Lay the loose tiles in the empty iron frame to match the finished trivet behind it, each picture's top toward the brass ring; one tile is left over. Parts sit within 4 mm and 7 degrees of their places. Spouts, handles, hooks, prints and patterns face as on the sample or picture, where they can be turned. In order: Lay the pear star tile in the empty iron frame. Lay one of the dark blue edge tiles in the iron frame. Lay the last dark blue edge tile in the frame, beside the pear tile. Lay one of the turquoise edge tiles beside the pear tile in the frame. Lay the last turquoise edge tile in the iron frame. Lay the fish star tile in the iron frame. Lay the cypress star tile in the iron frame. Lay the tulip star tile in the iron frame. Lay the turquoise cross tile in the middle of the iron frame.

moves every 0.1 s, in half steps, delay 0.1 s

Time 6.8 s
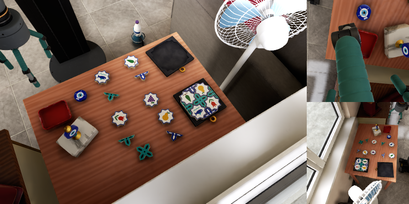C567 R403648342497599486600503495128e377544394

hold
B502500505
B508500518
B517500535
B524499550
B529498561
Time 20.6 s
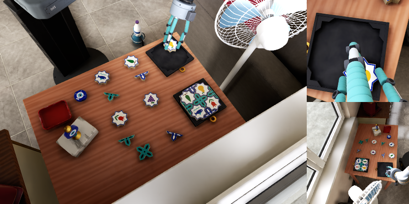C567 R524697410476588458403477506069e488610449

hold
R500502500500500500510
R500502500500500500508
hold
hold
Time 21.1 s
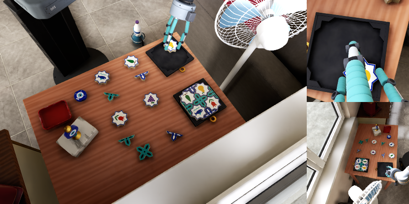C567 R524698410476588458403477506076e488611449

R501498503
R502492501
R500484500
R496478495
R489474488498506499500
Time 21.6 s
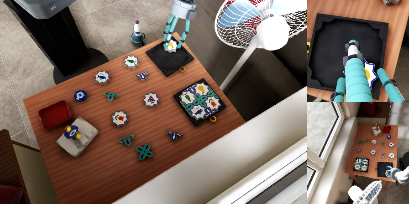C567 R524695410476588458403477506077e487608449

R476472475497512501500
R459476457498520503500
R442486439498528503500
R432494428498534503500
R426500423497536505500
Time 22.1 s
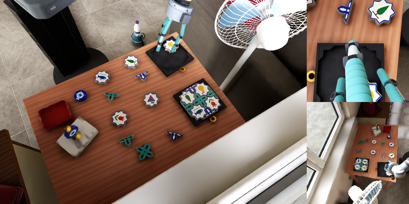C567 R514690399468587461406476524077e485604443

R425506421497538505500
R426512419497538505500
R431514422497536505500
R441516433498530503500
R456512450498522503500
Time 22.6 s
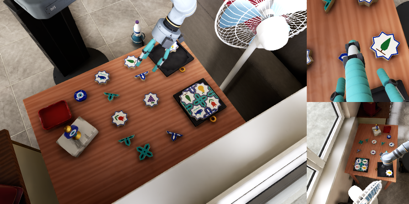C567 R494693376452584474422473557077e481607420

R473508468499514502500
R486504484499506502500
hold
R500500500500500500500
hold
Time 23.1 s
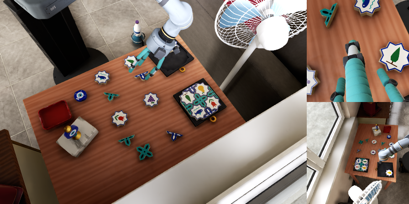C567 R490694372450583477426473562077e480609416

hold
R498502499500500500460
R497504498500500500460
R495504497500500500460
R494504498500500500460
R494502498500500500460
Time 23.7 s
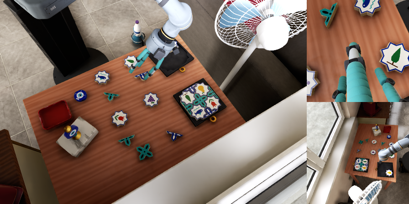C567 R489695371450583477426473562060e480609415

R496504500
R492508497
R489510495
R489512495
R491516496
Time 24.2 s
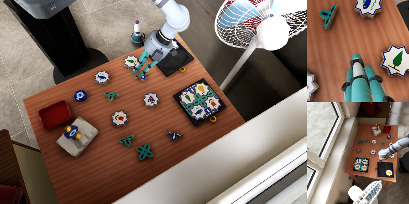C567 R487696370449583477427473562024e479609415

R494520498
R498520499
R501514498
R501510498
hold
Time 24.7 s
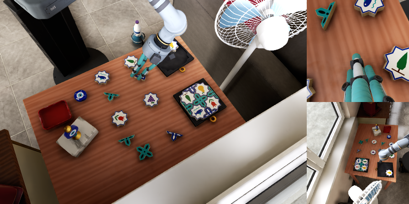C567 R485701370449583477427472562024e479611414

R500502500
hold
hold
R500500500500500500476
hold
hold
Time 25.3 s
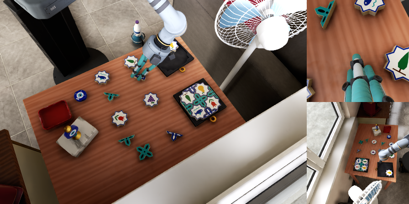C567 R485702370450583477427473562020e479611414

hold
hold
hold
R500496500
R500490500
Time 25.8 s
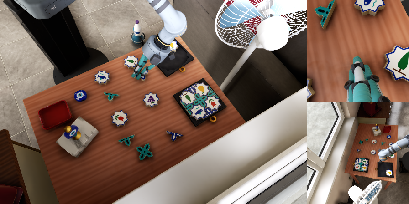C567 R485701370449583477427473562012e479611414

R500482500
R502474501500498500500
R505468503500492500500
R511464505500482500500
R517470506500468500500e493470541
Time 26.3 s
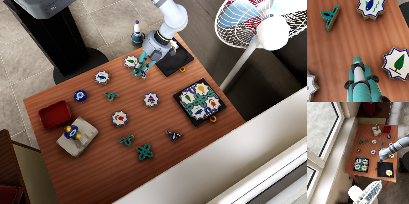C567 R486695370451583475424473559012e478607415

R525478509501454503500
R530486512501446503500
R535494513500440500500
R534500510500440500500
R535500513500438500500
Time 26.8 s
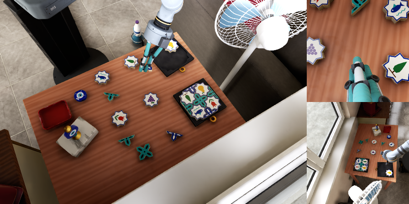C567 R494691373467583455405472517012e475598428

R536500514500438500500
R536500514500438500500
R536500511500440500500
R536500511503438499500
R536500511503438499500
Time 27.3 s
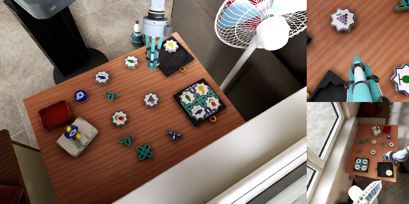C567 R504691376497583444412471462012e469590438

R535500513501438498500
R535500513500438500500
R536500514500438500500
R536502514502438501500
R535502513503438499500
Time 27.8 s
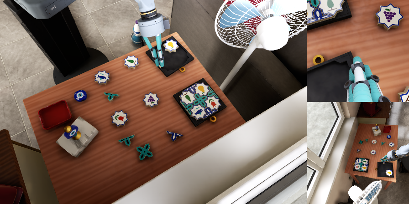C567 R513691380529583452448471420012e461586439

R536500511501438498500
R536498511501438498500
R536498511501438498500
R537500509501436498500
R538500511501436498500
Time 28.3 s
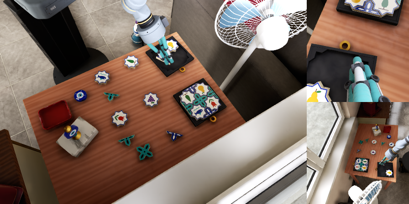C567 R523691383550583476502471404012e456586430

R538500511501438498500
R538500511501438498500e516526442
R538502508501438498500
R537504509501438498500
R537510509501438498500
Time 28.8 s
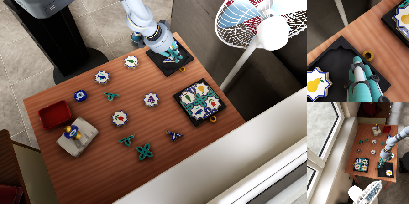C567 R532691387555583508555472422012e461590415

R535512508501444498500
R531512508502452497500
R523508505500464496500
R515506503499476497500
R508504503500488500500
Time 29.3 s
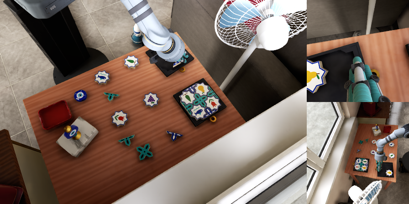C567 R540694389545583533584472455012e469603400

hold
R502500501499500497500
hold
R500498500500500500500
hold
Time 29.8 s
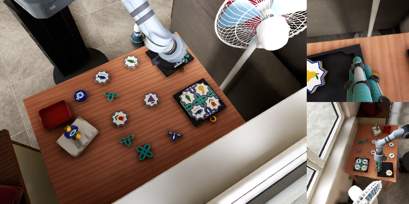C567 R540695389546583533585471456012e469604400

hold
R500502500
R499506497500498500500
R499508497
R501510498
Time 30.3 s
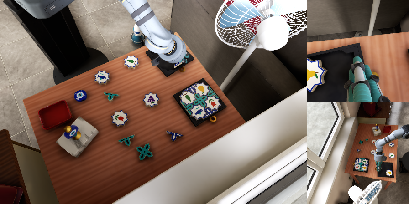C567 R540696389545583534586471457012e470605399

R500510500
R500512500
R500512500
R500512500
R500508500498500499500
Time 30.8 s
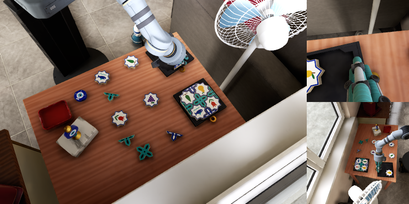C567 R540698389545583534586471457012e470607398

hold
R500500500
hold
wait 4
R500500500500500500510
R499500502500500500508
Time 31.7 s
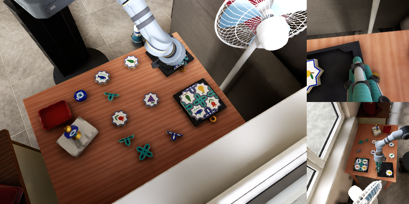C567 R540699389545583533585471457012e470607398

hold
hold
hold
R501498498
R500492500
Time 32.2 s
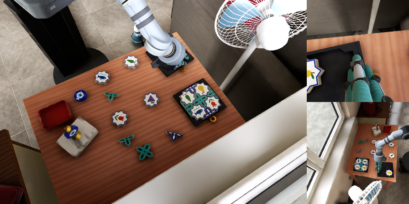C567 R540699389545583533585470457020e470607399

R499482497
R497476493500502500500
R492474476502508501500
R485474453503514499500
R478480424501522498500
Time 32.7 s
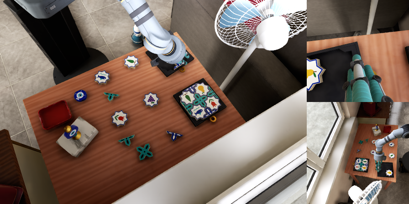C567 R539693385546583532584471453020e467603396

R470486402502530497500
R464492389502536497500
R463498381502538497500e461512458
R465500380500538496500
R465502377500538496500
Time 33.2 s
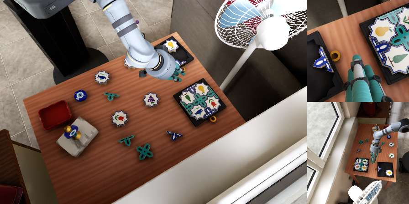C567 R532691360555581520567470432020e460603387

R463502376500538496500
R461502375499538497500
R465504377499538497500
R466506383498538496500e474532462
R468508394498534496500
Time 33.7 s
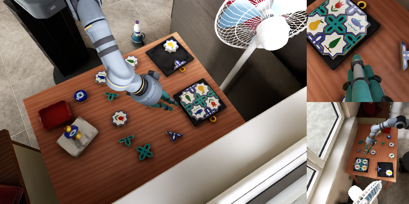C567 R522691326561579499539469413020e450608373

R474508412498528496500
R482506439499520497500
R489504462498514499500
R496502483
hold
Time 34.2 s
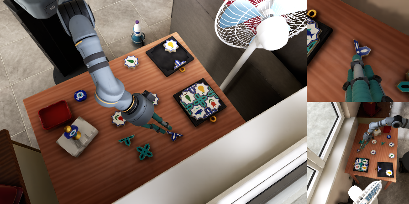C567 R516693305562577485517468407020e446615366

R501500498
hold
R500500500
R500500500500500500504
R511506498
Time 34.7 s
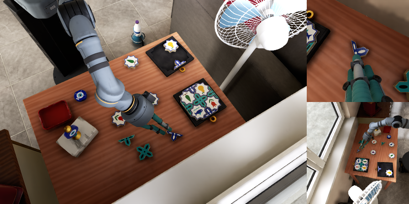C567 R516693304561577484516468407020e446615366

R523514494
R527520491
R522522492
R512520496
R504520498
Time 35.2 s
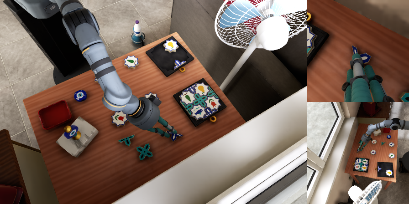C567 R521698303561577484516468407024e448621363

R500516500
R500512500
hold
hold
hold
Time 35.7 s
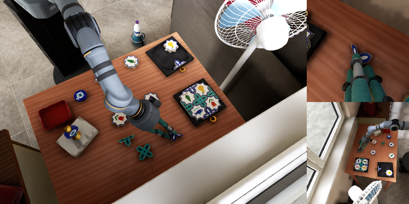C567 R521701303561577484516468407024e448624363

hold
R500500500500500500476
hold
hold
hold
hold
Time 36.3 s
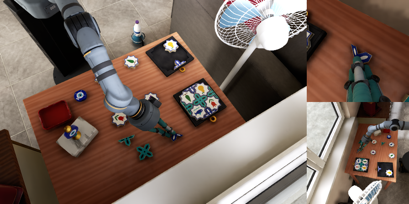C567 R521701303561577484516468407013e448624363

hold
hold
R500494500
R500488500
R500480504
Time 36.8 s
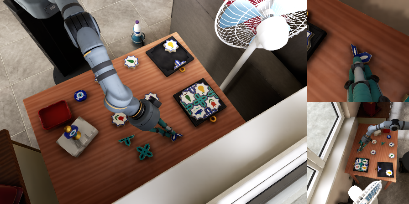C567 R521700303561577484516468407012e448624363

R499474509500498500500
R498468525500494500500
R494468546502488501500e503458528
R493474574502482501500
R492482597502478501500
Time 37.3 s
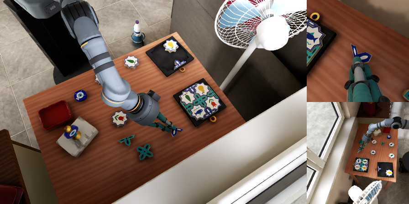C567 R521693308562577487520468408012e448615367

R491492611500474500500
R488498618502470501500
R487500620502470501500
R489500621502470501500
R489502621502470501500e501472553
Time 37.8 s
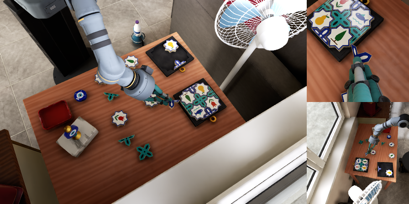C567 R517690337564577501541467415012e448602381

R487502623501468503500e504478553
R487502623501468503500
R489500621502470501500
R489502621502470501500
R489506621502470501500
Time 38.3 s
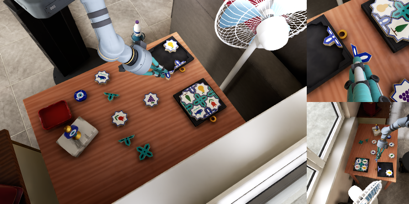C567 R514690369561577518562467429012e449594396

R487510620502470501500
R488512618502470501500e508492550
R490514603502474501500
R492514586502478501500
R493510559502484501500
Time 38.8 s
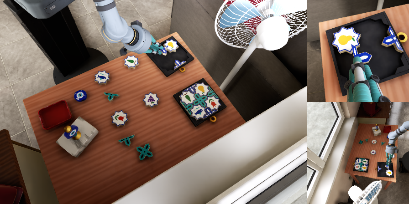C567 R510693401554578533579467448012e450591409

R496506536500490500500
R498504518
hold
hold
hold
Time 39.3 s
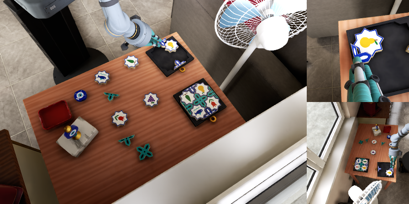C567 R509695410551578537583467454012e451591412

hold
R500502500500504500500
R498506499
R498510499
R501512498500502500500
R503512499
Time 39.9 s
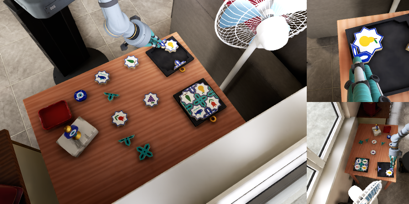C567 R509696410552577536582467453012e451591412

R500510500
R500510500
R500508500
hold
hold
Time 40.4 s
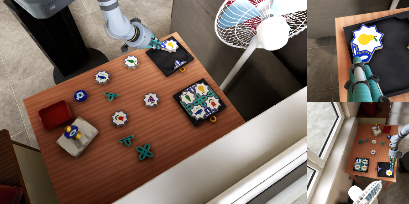C567 R509699410552577536582467452012e452593411

hold
R500500500500500500512
hold
hold
hold
R499502502
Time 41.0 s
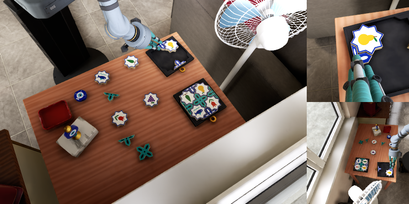C567 R509699410552577536582467452023e452593412

hold
R500500500
R500494500
R498488499
R498480496
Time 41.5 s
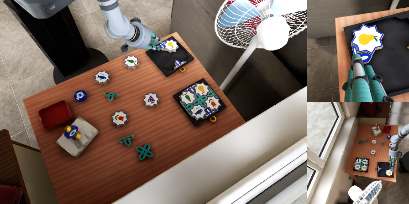C567 R509698410552578536582467452024e452593412

R491474487500504500500
R480472473499510502500
R464474456499516502500e465480499
R449482436499522502500
R437490421499526502500
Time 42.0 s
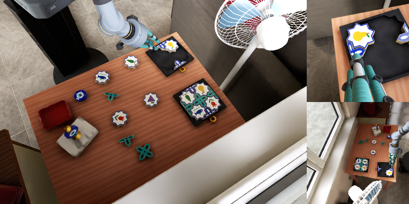C567 R505692404554578531578468447024e447587412

R432496411500530504500
R428500406500532504500
R426500407500532504500
R428500406500532504500
R428502406500532504500
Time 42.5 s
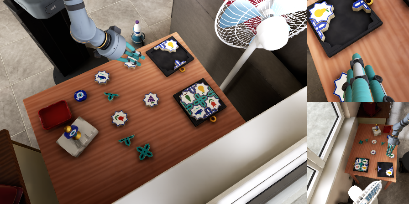C567 R486691380558580515561469427024e433584403

R428506406500532504500
R428508408500532504500
R432510413500530504500
R442510424500526504500
R456510443499520502500
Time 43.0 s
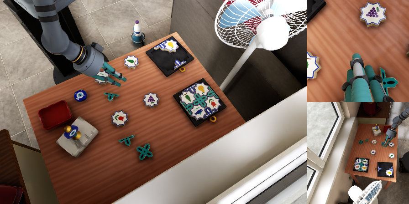C567 R467692354557582498538471412024e422585392

R473506464499514502500
R484504480499508502500
hold
hold
hold
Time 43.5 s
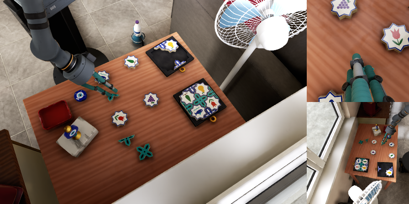C567 R459694345556583491528471409024e419586388

hold
R511506498
R522514495
R525520495
R519522496
